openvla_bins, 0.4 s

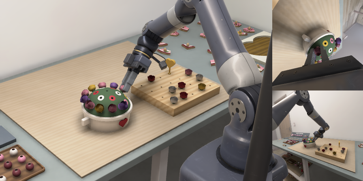R -40 -9 1573, -46 88 -13, 41 8 -91, 21. Base. Camera 881, 3 -87 -50

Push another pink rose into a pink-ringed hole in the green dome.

128 128 128 128 128 128 72 128 128 128
